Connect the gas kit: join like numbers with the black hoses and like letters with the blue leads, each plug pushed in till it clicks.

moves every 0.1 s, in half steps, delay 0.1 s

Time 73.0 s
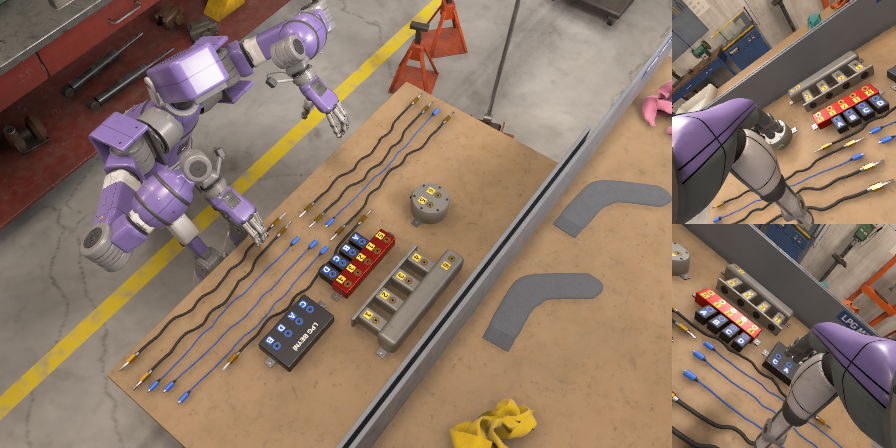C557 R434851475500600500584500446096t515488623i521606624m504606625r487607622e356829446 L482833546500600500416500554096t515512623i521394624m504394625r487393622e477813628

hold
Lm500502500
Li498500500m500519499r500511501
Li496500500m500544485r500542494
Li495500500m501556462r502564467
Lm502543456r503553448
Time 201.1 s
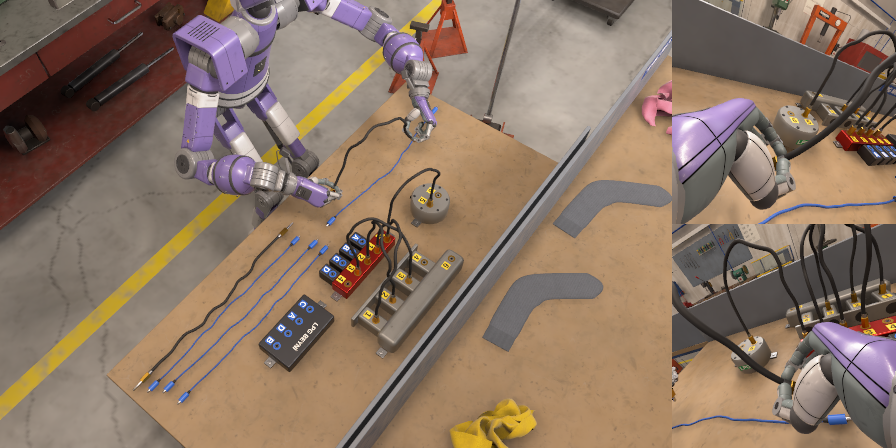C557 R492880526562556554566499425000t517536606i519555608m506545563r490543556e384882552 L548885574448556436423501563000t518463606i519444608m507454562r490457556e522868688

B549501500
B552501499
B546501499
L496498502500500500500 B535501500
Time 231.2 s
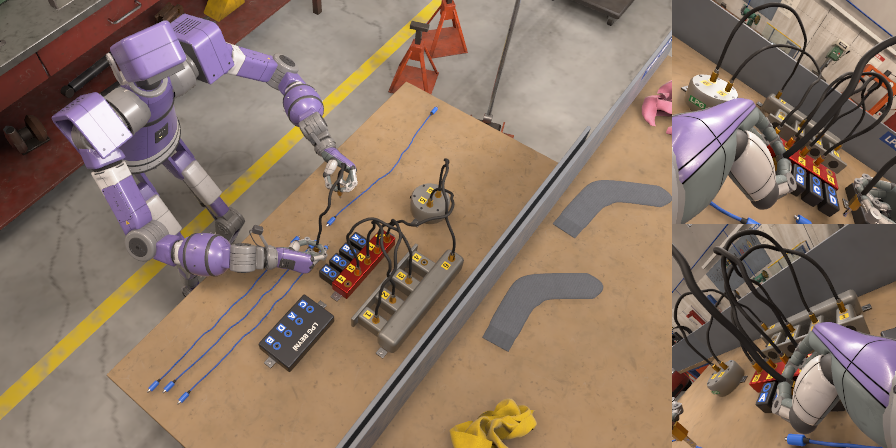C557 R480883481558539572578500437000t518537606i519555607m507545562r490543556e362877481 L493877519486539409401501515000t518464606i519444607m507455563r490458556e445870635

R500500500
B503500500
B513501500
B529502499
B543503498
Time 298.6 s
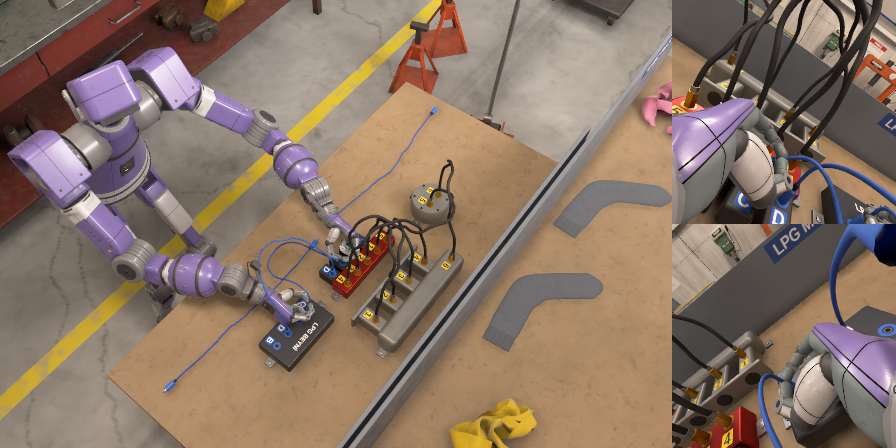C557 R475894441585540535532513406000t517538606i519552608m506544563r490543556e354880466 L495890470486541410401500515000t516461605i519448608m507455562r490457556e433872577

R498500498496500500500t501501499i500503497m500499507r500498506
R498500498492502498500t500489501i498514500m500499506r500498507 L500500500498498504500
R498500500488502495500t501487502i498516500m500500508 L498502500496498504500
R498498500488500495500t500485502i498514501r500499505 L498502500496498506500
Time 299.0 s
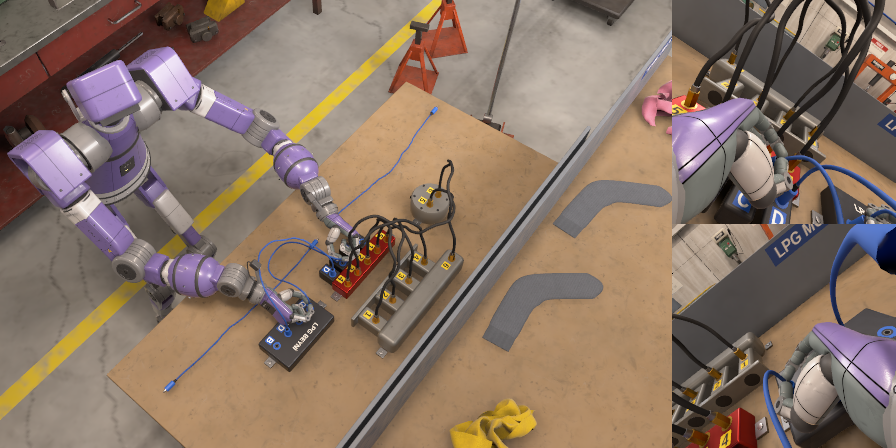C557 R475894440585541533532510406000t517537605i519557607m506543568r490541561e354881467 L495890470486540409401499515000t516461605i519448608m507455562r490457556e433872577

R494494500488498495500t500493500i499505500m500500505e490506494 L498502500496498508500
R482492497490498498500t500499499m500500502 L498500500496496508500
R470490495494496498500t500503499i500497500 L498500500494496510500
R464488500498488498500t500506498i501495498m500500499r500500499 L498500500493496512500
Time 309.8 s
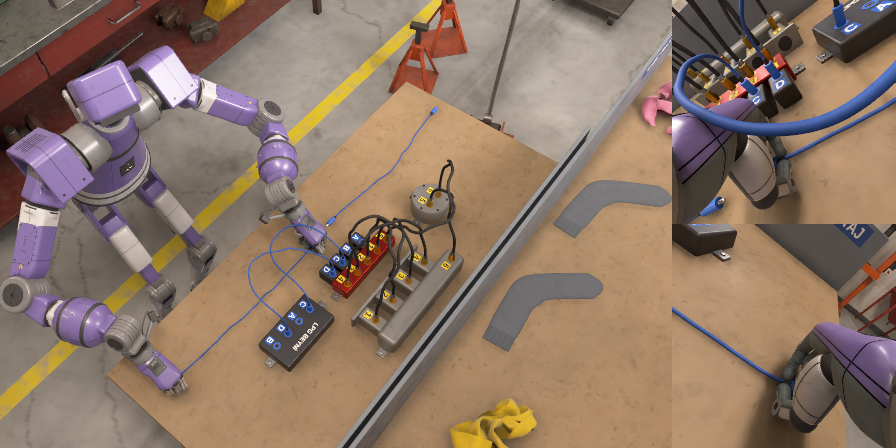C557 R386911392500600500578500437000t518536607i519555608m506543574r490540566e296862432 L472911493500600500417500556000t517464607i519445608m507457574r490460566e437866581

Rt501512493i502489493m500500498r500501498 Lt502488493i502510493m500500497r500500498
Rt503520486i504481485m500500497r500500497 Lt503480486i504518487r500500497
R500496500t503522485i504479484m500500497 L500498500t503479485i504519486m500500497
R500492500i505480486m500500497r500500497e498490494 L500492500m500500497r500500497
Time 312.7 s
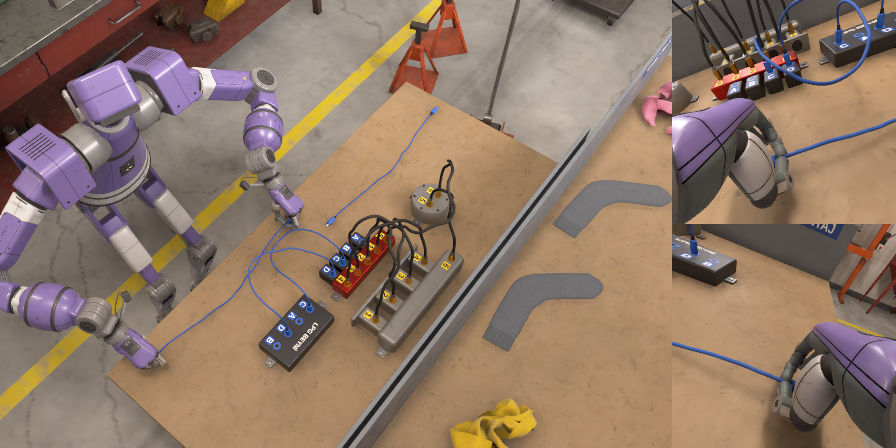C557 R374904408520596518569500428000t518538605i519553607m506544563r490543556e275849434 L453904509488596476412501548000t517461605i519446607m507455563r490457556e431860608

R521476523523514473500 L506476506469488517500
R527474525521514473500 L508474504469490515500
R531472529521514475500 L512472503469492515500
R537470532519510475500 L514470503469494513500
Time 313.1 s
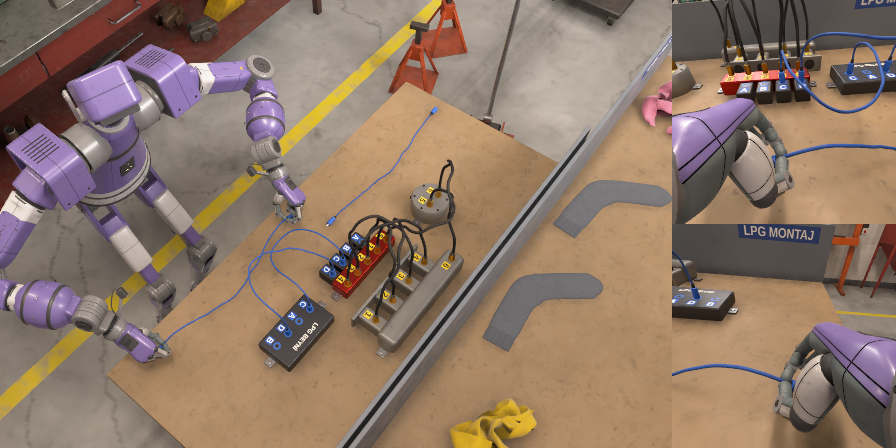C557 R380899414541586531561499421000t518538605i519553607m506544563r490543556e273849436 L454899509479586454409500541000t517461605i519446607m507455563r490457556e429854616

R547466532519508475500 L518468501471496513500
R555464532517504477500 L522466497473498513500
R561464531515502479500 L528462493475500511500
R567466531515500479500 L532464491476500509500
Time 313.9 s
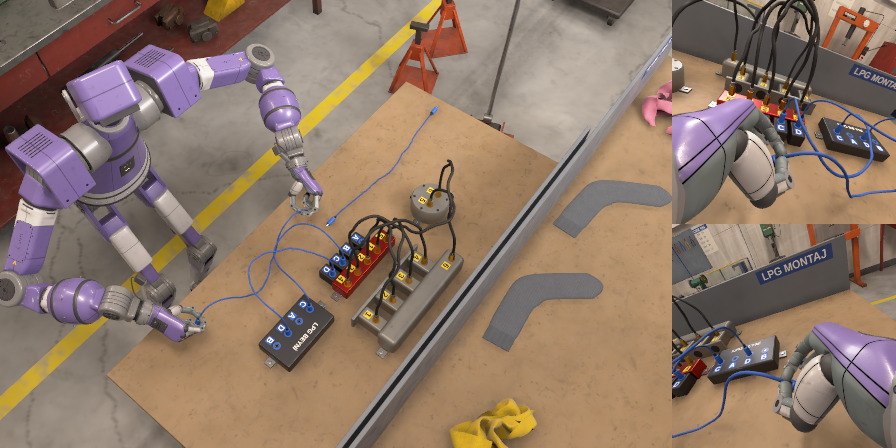C557 R408884426566559547558500418000t518538605i519553607m506544563r490543556e287868440 L467884504468559426408500539000t517461605i519446607m507455563r490457556e430847619

R594492496509498486500 L562492461486500507500
R592496492509500488500 L562496459486502505500e522530445
R593504486509500488500 L562504457488502503500
R593512480506500490500 L564512453490500504500
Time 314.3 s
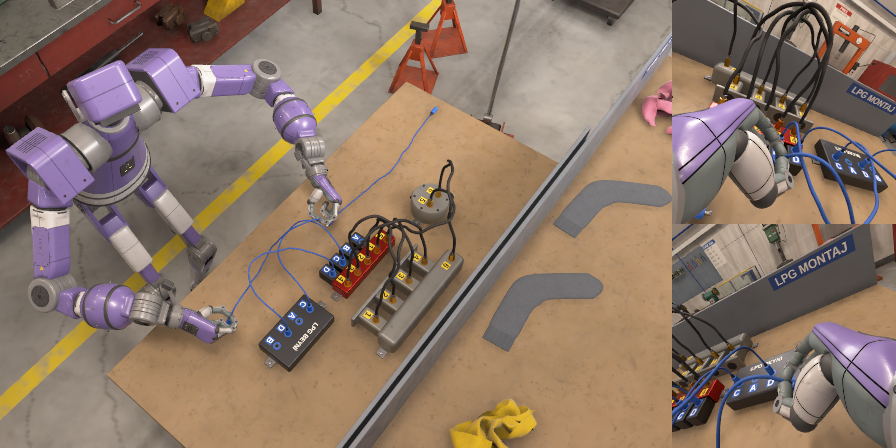C557 R429882426570549552559501419000t518538605i519553607m506544563r490543556e307875440 L480882495465549421409500541000t517461605i519446607m507455563r490457556e435852609

R593522474504502492500 L564522449490500504500
R589530472504502492500 L562530449492500504500
R579532471 L558530452494498502500
R565528475502502496500 L548526460496498502500
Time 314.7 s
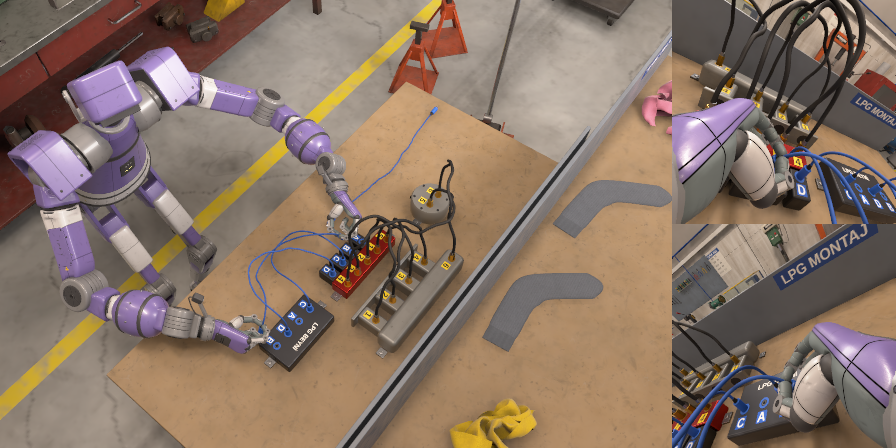C557 R449886421572543554560500420000t518538605i519553607m506544563r490543556e327875442 L494886484462542418409500541000t517461605i519446607m507455563r490457556e437863590

R543520480 L533520473
R527514487500502498500 L521512483498498500500
R510506492 L510504492
L502502498
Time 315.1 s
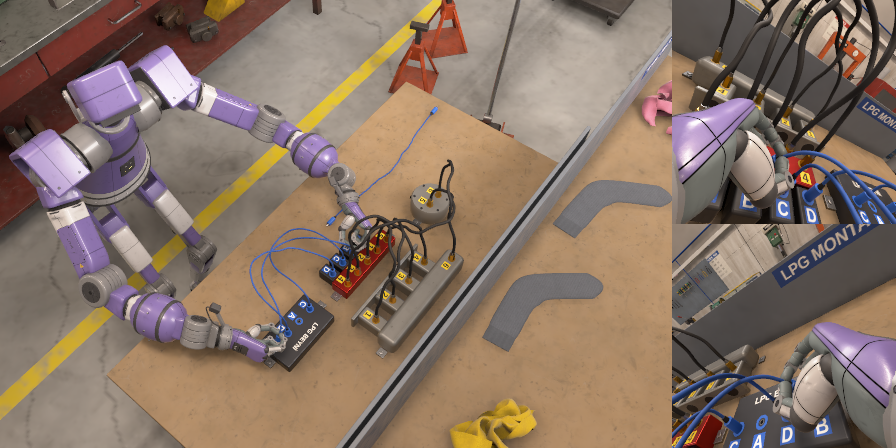C557 R458890417574541554559500420000t518538605i519553607m506544563r490543556e340872443 L500890479463540416409500541000t517461605i519446607m507455563r490457556e438865576

hold
R500500500
hold
hold
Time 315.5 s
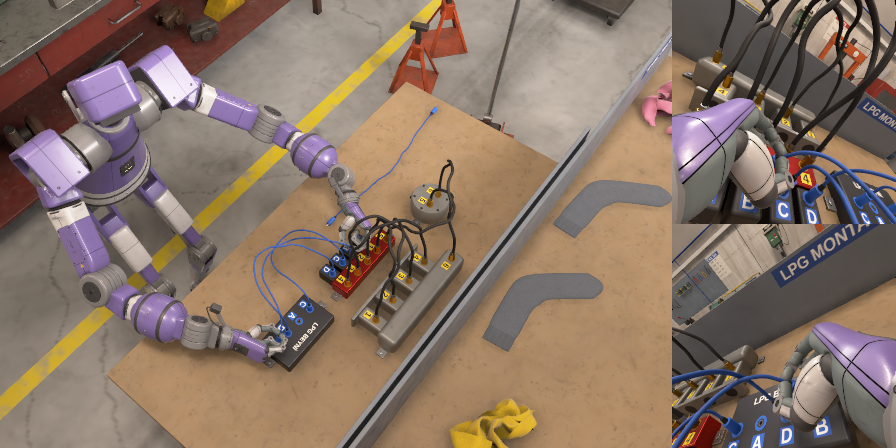C557 R458890417574541554559500419000t518538605i519553607m506544563r490543556e340872444 L500890479463540416409500540000t517461605i519446607m507455563r490457556e438866576

hold
hold
hold
hold
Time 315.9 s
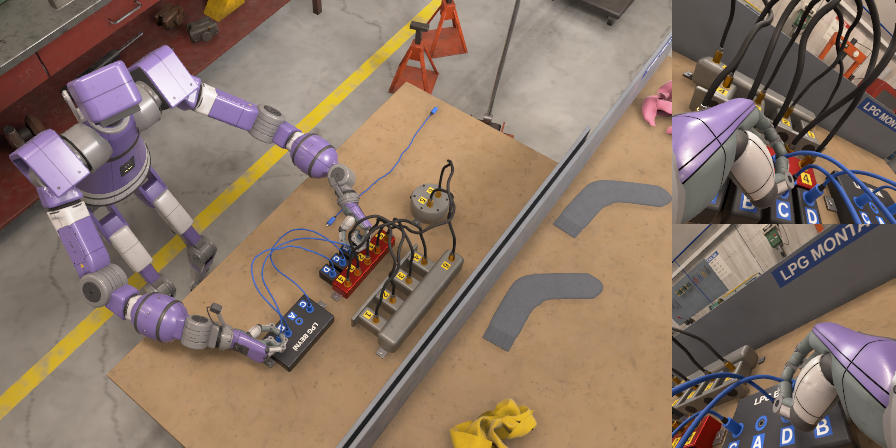C557 R458890417574541554559500419000t518538605i519553607m506544563r490543556e340872444 L500890479463540416408500540000t517461605i519446607m507455563r490457556e438866576

hold
hold
hold
hold
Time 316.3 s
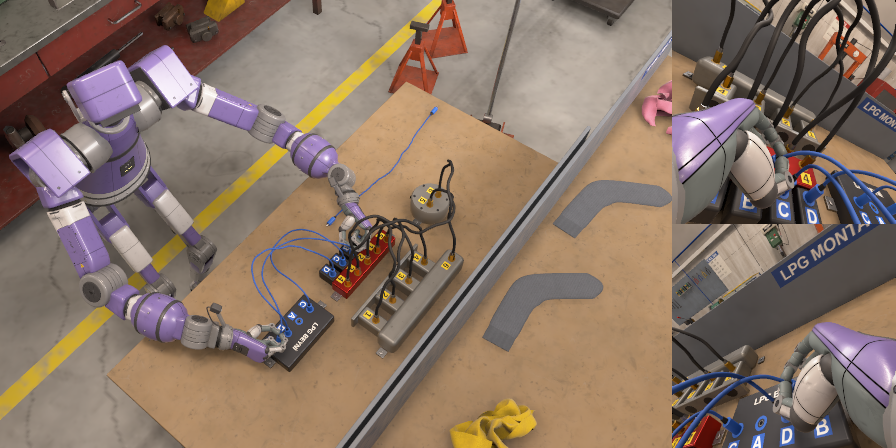C557 R458890417574541554559500419000t518538605i519553607m506544563r490543556e340872444 L500890479463540416408500540000t517461605i519446607m507455563r490457556e438866576

hold
R511500513502504502500 L496500496500494504500
R525502527504510502500 L490502492500488510500
R532502539506512502500e515508519 L487502487499484514500
R534502544506514502500 L487500487497484514500
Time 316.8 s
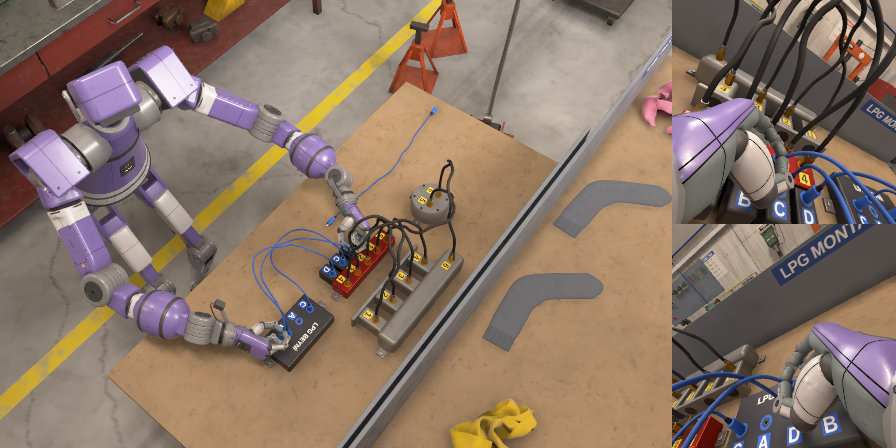C557 R460890420575541552556501417000t518538605i519553607m506544563r490543556e342873445 L499890478465539415407497536000t517461605i519446607m507455563r490457556e438866577

R536500544506516502500 L487500485497482514500
R540502550506516502500 L487504485497482516500e511478519
R546502556506514502500t506517491m500501500r500501500 L489502487497482516500e513476515
R553502564506514502500t507516494i504481488 L488502489497482516500
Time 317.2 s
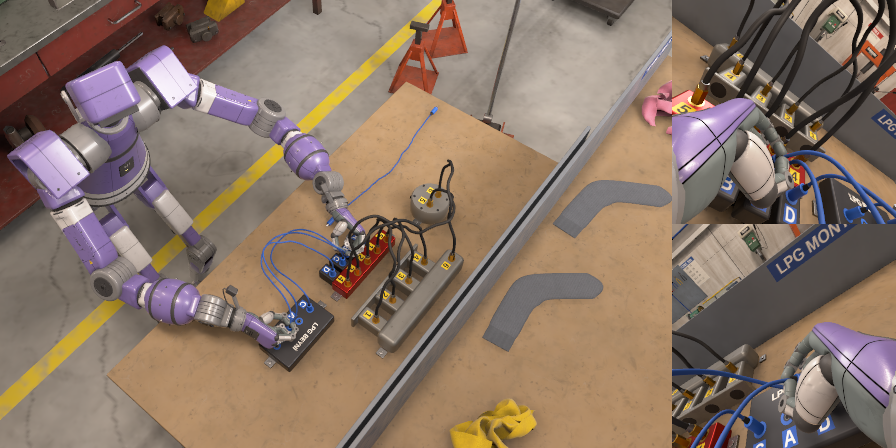C557 R465890426580540544546506411000t513542600i520552605m506545563r490543556e346877452 L496890474473535410404487524000t517461605i519446607m507455563r490457556e439863581

R559500567506514502500t508510501i503486492 L489502487497482516500
R506502504500500500500t508509503i502492496 L506504504500500500500e500500500 B500500500
R506502502500496498500 Le508486500
R516502505500500500500i503491493
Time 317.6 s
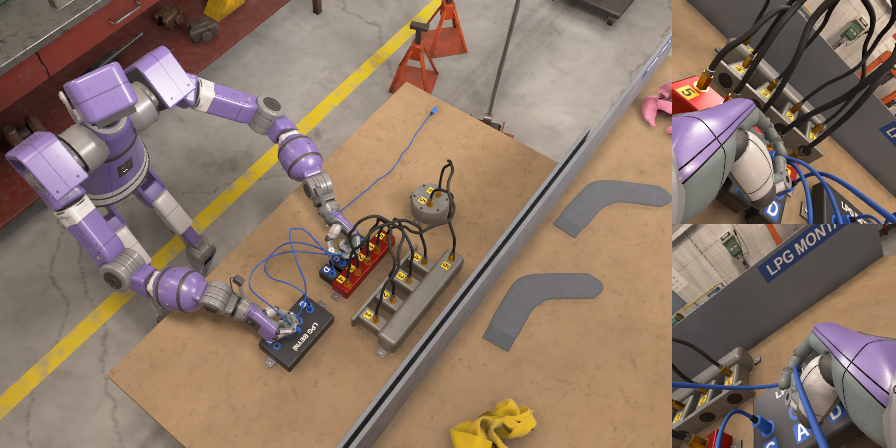C557 R466891428582542538538508408000t512550594i521542602m506546563r490544557e347880458 L494889472478532408403482517000t515460603i519446607m507455563r490457556e440862582

Rt507509501i503489490 Li504520485
hold
Ri503488488
hold
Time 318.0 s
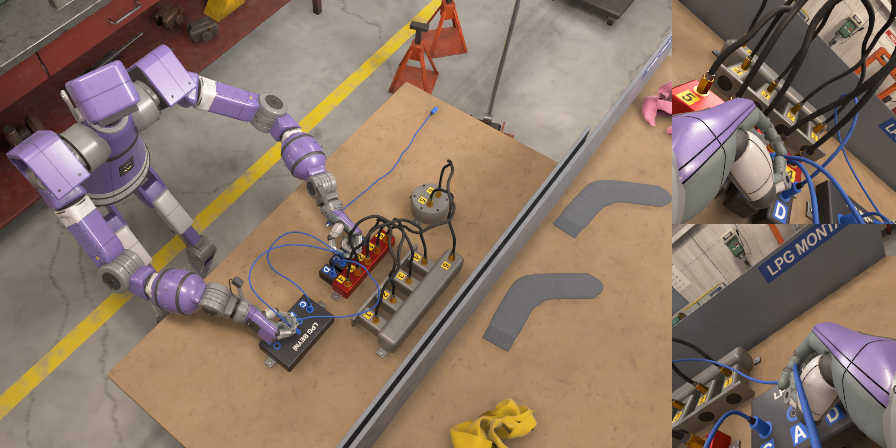C557 R466891427583542537537508408000t513551595i521543605m506546563r490544556e348879458 L495890473477533408403483518000t515459603i519446608m507455563r490457556e440861582

hold
hold
hold
hold
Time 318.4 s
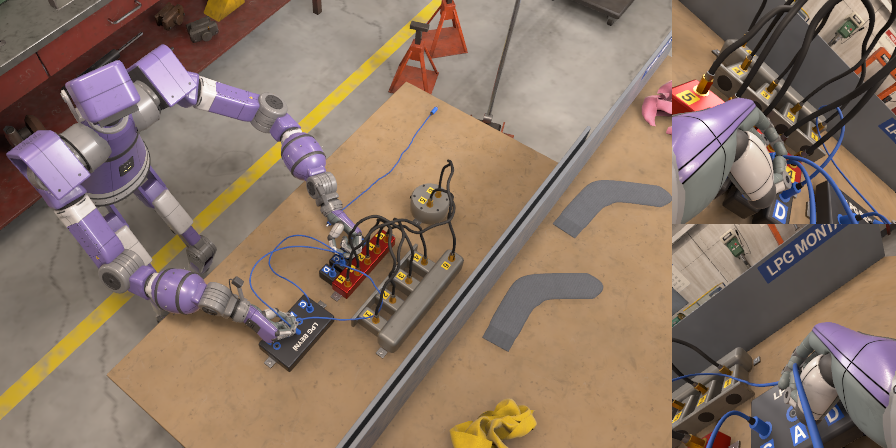C557 R466891427583542537537508408000t513552595i521543604m506546563r490544556e348880458 L495890473477533408403483518000t515459603i519446608m507455563r490457556e440861582

hold
hold
hold
hold
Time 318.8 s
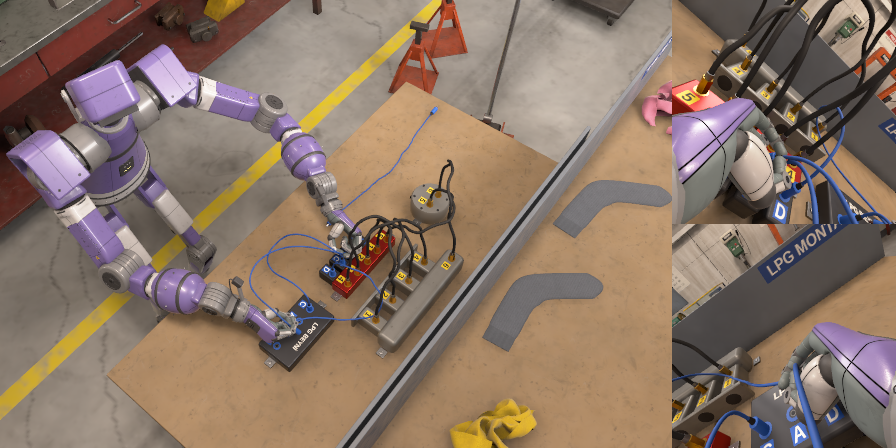C557 R466891427583542537537508407000t513552595i521543604m506546563r490544556e348880458 L495890473477533408403483518000t515459603i519446608m507455563r490457556e440861582

hold
hold
hold
hold
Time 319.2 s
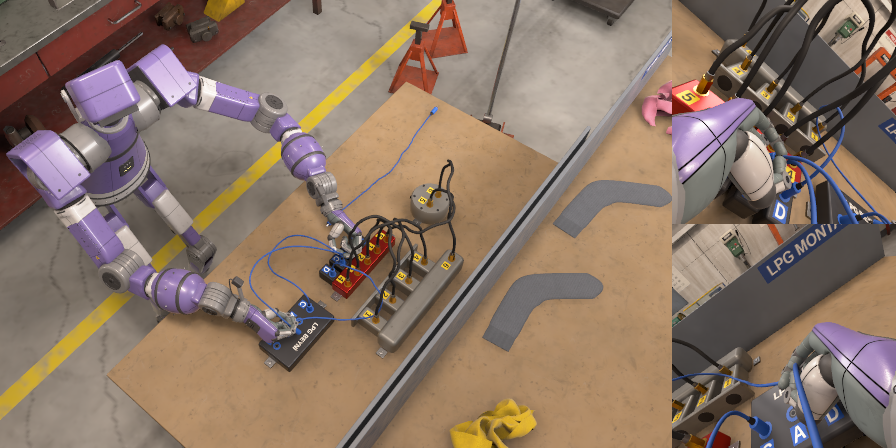C557 R466891427583542537537508407000t513552595i521543604m506546563r490544556e348880458 L495890473477533408403483518000t515459603i519446608m507455563r490457556e440861582

hold
hold
hold
hold
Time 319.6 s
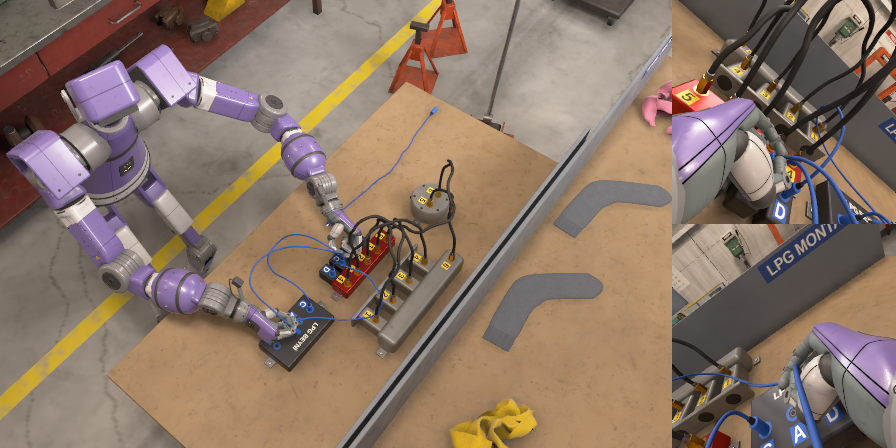C557 R466891427583542537537508407000t514552595i521543604m506546563r490544556e348880458 L495890473477533408403483518000t515459603i519446608m507455563r490457556e440861582

hold
hold
hold
hold
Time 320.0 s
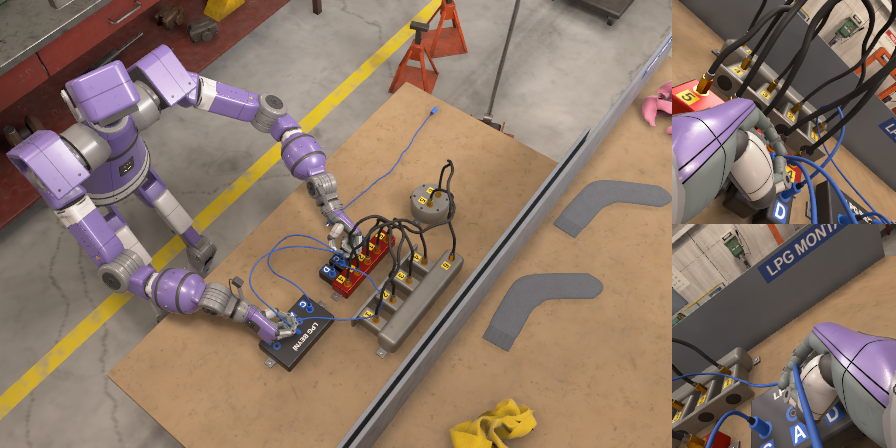C557 R466891427583542537537508407000t514552595i521543604m506546563r490544556e348880458 L495890473477533408403483518000t515459603i519446608m507455563r490457556e440861582

hold
hold
hold
hold
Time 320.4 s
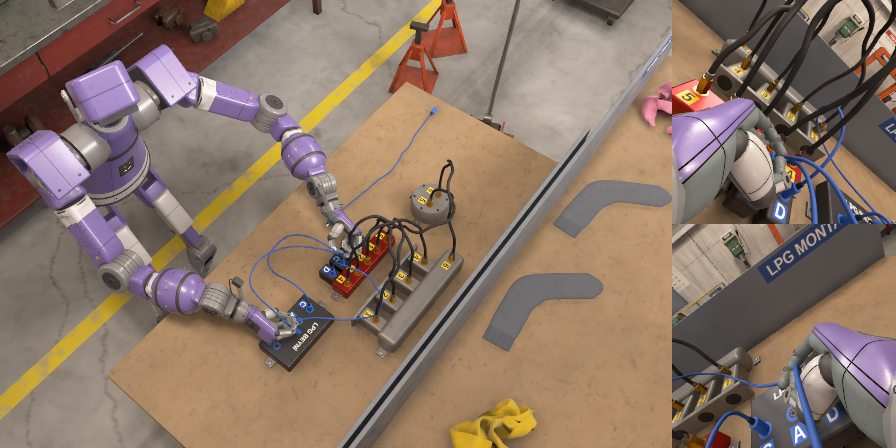C557 R466891427583542537537508407000t514552595i521543604m506546563r490544556e348880458 L495890473477533408403483518000t515459603i519446608m507455563r490457556e440861582

hold
hold
R510500504498496498500 L504500502500502498500
R506498502496494498500 L504500504498504492500
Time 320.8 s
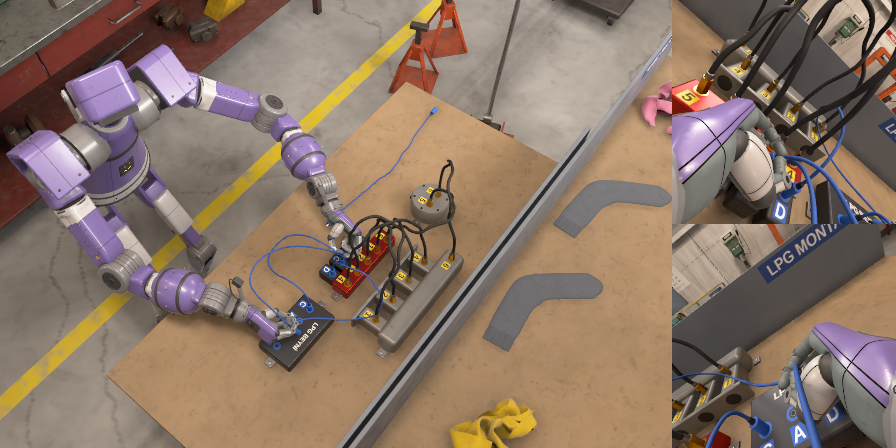C557 R466891427583542537537508407000t513552594i521543604m506546563r490544556e348880458 L495890473477533408403483518000t515459603i519446608m507455563r490457556e440861582

R502496498494492498500 L506500506499506486500
R492498492494492498500 L508500510499508482500
R487494485492490496500 L508496510499510482500
R483492483494488496500i503487487 L506498510501510484500
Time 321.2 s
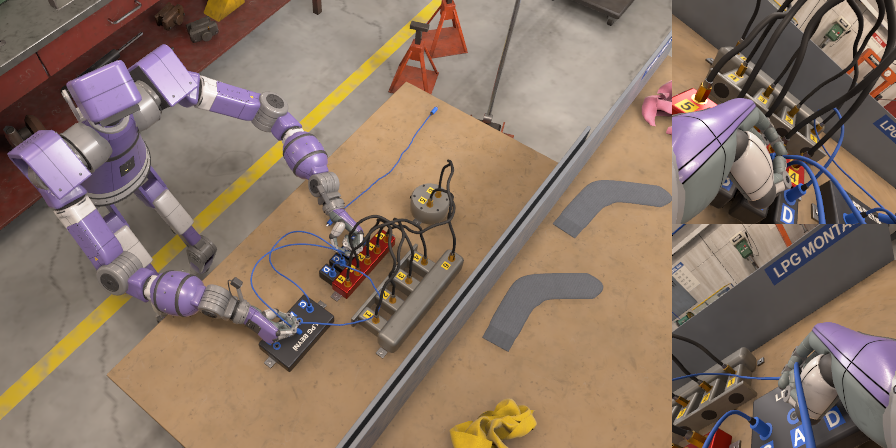C557 R466890427582542539541504409000t514552594i520544606m506546563r490544556e346879456 L496890475476534409403492522000t515460603i519446608m507455563r490457556e440861583

R477492479496486498500i504487486 L506500510502512490500
R473490477500484498500 L507502512504514494500
R473488475500482498500 L507500514504516496500
R473488475500482498500 L507500514504516498500
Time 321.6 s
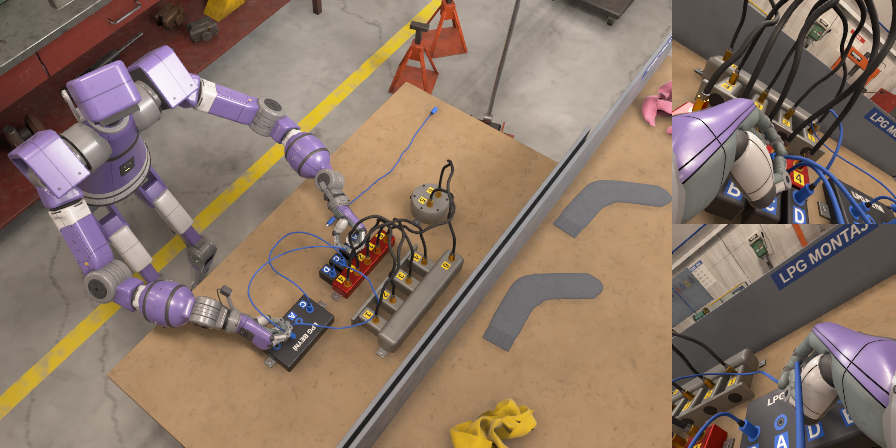C557 R461888423579541546550500414000t514553594i520544606m507546563r490544556e341875447 L498890477471538412405499531000t515460603i519446608m507455563r490457556e438864581

R477488479502486500500 L506500510504512498500
R483492485502490500500 L504498506502508498500
L502498504500506500500
hold
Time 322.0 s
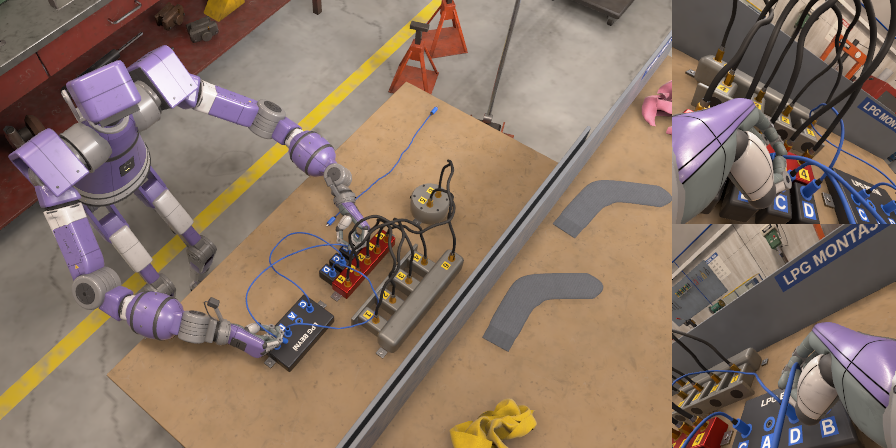C557 R456886418574541554559500419000t514553594i520544606m507546563r490544556e337870440 L498890479464540416408500540000t515460603i519446608m507455563r490457556e438864579

R500500500
hold
hold
hold
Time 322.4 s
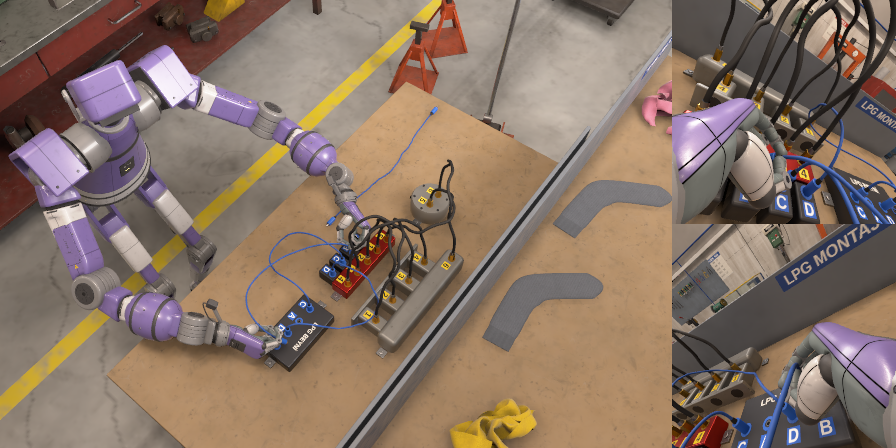C557 R456886418573541554560500420000t514553594i520544606m507546563r490544556e337870440 L498890480462540416409500541000t515460603i519446608m507455563r490457556e438864579

R498500500
hold
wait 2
R494496502 L498496502502498500500
R488490503 L496492506
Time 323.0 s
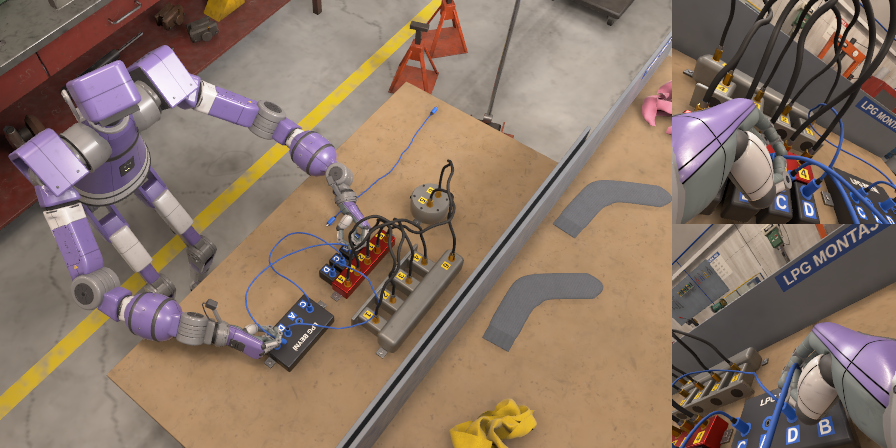C557 R456886418574541554559500420000t514553594i520544606m507546563r490544556e337870440 L498890480462540416409500541000t515460603i519446608m507455563r490457556e438864579

R476482507498502502500 L493484512502498498500
R464476510 L487478519504498498500
R449478516498502504500 L473476529506498498500
R437484521496504506500 L460478540506498496500
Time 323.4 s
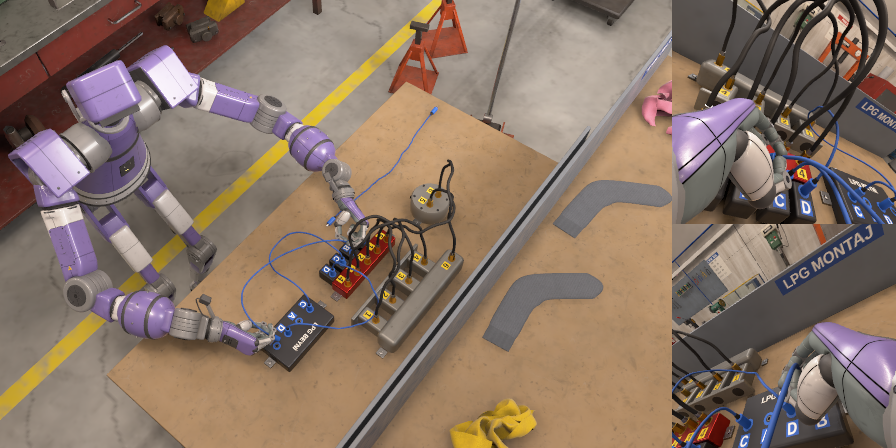C557 R451882419574542553558500419000t514553594i520544606m507546563r490544556e330871439 L497887482464542417408499539000t515460603i519446608m507455563r490457556e439862585

R429488525494504508500e424506493 L450480550508498496500e498452586
R421492527494504510500 L444482554510498496500
R417500524493504512500 L442488554512500497500
R417506518493504514500 L442498550514500495500
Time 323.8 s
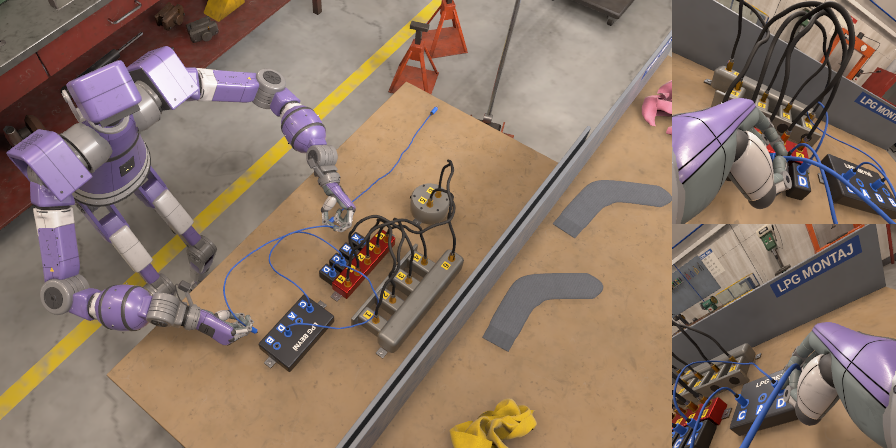C557 R435880424573548548556500417000t514553594i520544606m507546563r490544556e314872438 L487883492468548419407500537000t515460603i519446608m507455563r490457556e439852602

R415510512491504516500 L444506548516498495500
R418514508491506518500 L446510546518498495500
R418518506489506518500 L448514544520500493500
R422520503489504520500 L454518540520500493500
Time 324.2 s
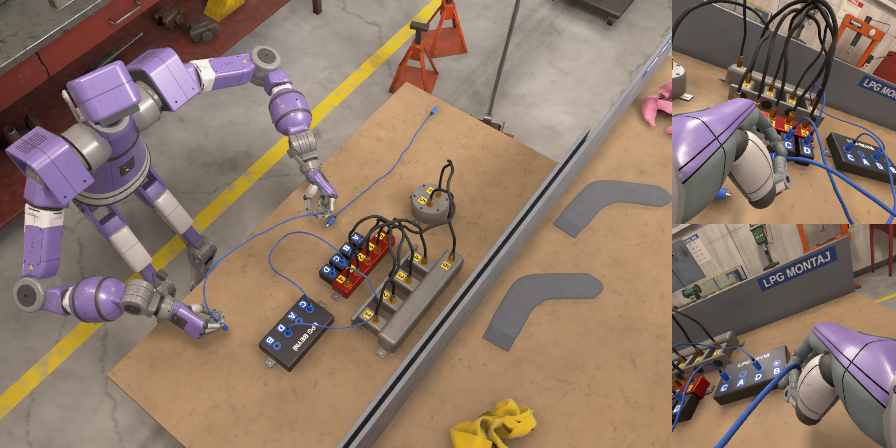C557 R417882427569559542552500414000t514553594i520544606m507546563r490544556e298871438 L475884503471559425407499536000t515460603i519446608m507455563r490457556e435843615

R428526493487506523500 L460526534524500491500
R437530485487506527500 L469532527528500489500
R443536479487506529500 L477534519530500489500
R449536474485508531500 L481538515533500487500
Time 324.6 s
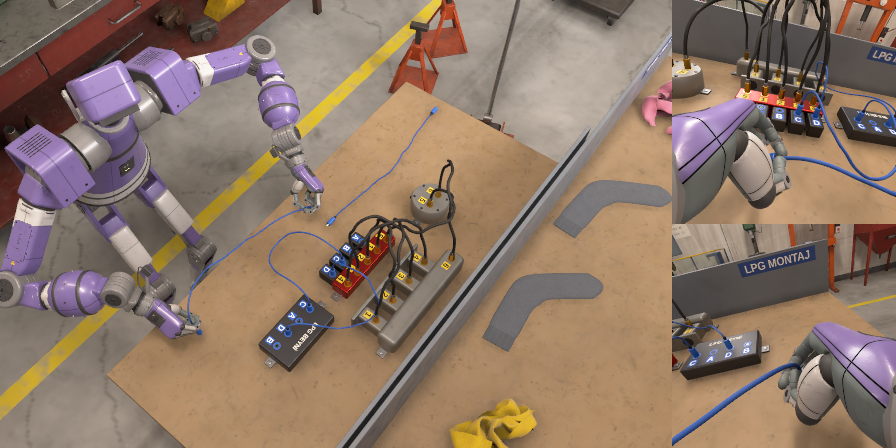C557 R401888426560573532548500412000t514553594i520544606m507546563r490544556e286865438 L466890511476574437406500535000t515460603i519446608m507455563r490457556e432840620

R457536476485508533500 L486536509535502487500
R469532481485506533500e511488486 L490532506533500487500
R477532481485504533500e523496487 L494530504535500487500
R483528481485504533500 L498528502535500487500
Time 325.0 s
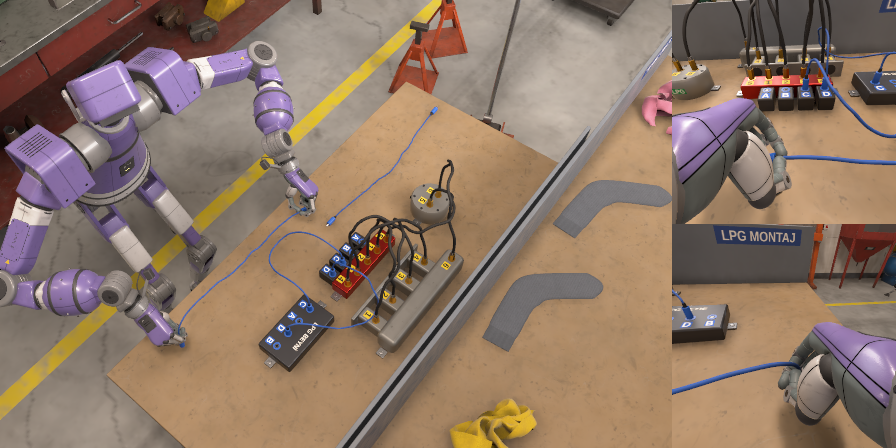C557 R391896420542589520543501410000t514553594i520544606m507546563r490544556e284861436 L463898514483589457406500535000t515460603i519446608m507455563r490457556e433844617

R487528485487502533500 L500526500535500487500
R491528486487502533500 L500526500533500487500
R491528488487502531500 L500524500531500487500
R492526490487502527500 L502524500528500489500
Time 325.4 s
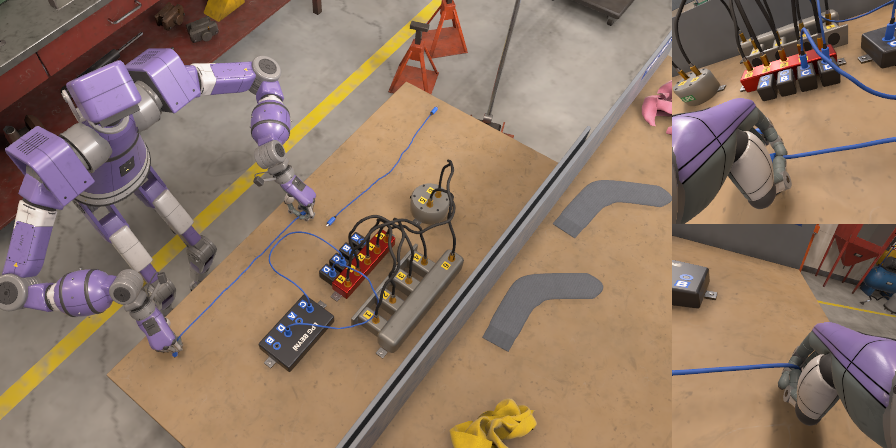C557 R387903416519598509540501409000t514553594i520544606m507546563r490544556e291863435 L463904515492598480406499535000t515460603i519446608m507455563r490457556e435851609

R494526492489500522500 L502524502524500491500e509516466
R494522492493500516500 L502522502518500493500
R494518494498502510500 L504516502510500494500
R496516496500502506500 L504510504504500498500
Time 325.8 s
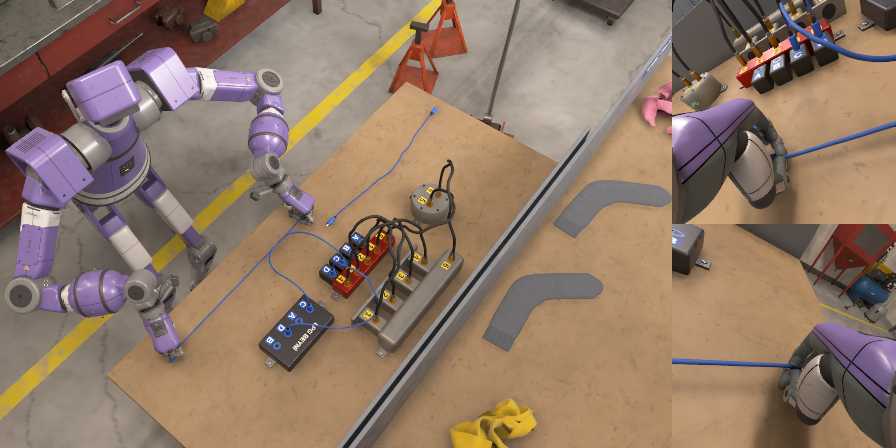C557 R385908414502600501540500409000t514552594i520544606m506546563r490544556e298866435 L463909516499600498406500535000t515460603i519446608m507455563r490457556e437856602

L502504504
hold
hold
Ri504486485
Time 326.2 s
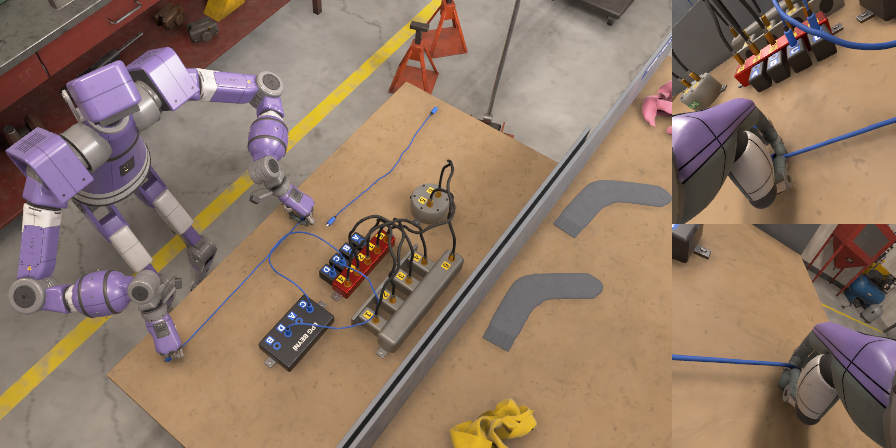C557 R385910414499600500540500408000t515553594i520544606m506546563r490544556e299867435 L464910516500600500406500535000t516460603i519446608m507455563r490457556e437857601

hold
Rt505506501m500499500 Lt504482490
Rt504498507i502496492m500499501r500499502 Lt504488494i503513490m500501502r500501502
R498500498t501481512i498515500m500497505r500497506 Lt502501501i500499497m500502507r500501505
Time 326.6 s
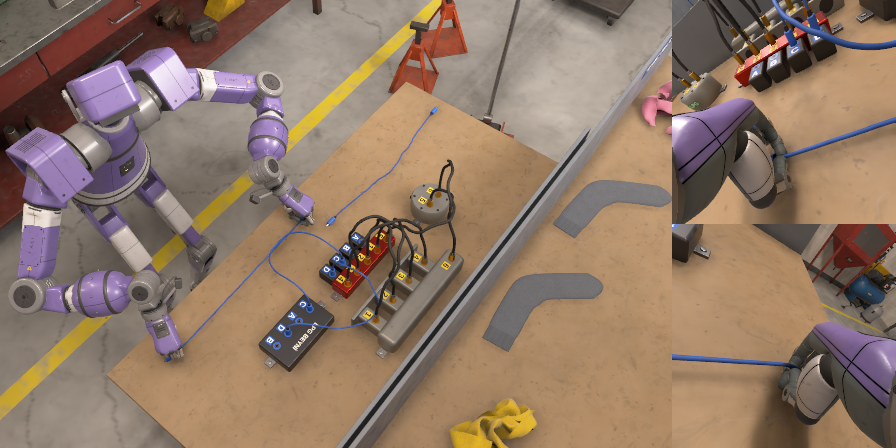C557 R385910414499600500540500408000t515553594i520544606m506546563r490544556e299867435 L464910516500600500406500535000t516460603i519446608m507455563r490457556e437857601

Rt499468512i496527501m500498507r500498506 Lt501512504i498489499m499500508r500504507
Rt499466512i496529500r500497507 Lt501514504i499487500r500502507
Rt501474506m500500504r500499505 Lt500515504i498487501m500499504r500501506
Rt501491501i499507500m500500506 Lt500506500i499495501m500500502
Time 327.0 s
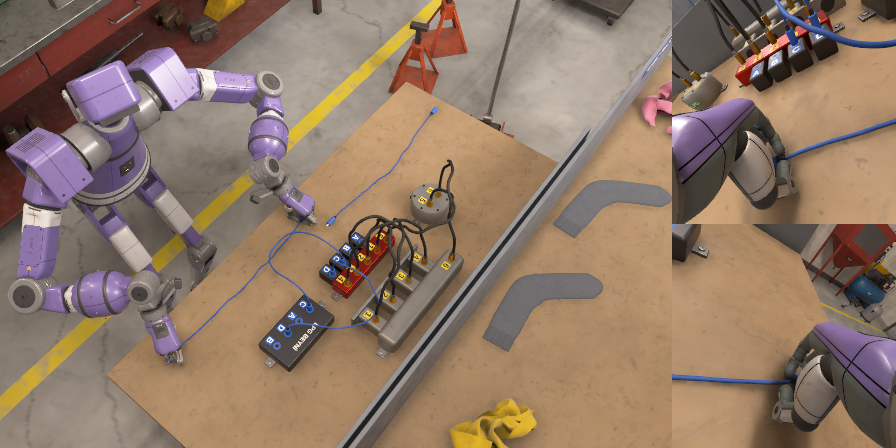C557 R384910414499600500540501408013t515528606i517568608m506544569r490541562e299867435 L464910516500600500406500535007t517469606i518437607m506456570r490460563e437857601

Rt501498500m500500505 Lt500500499m500501503
Rt500501500 L500498500i500502500
R500498500
L500498498
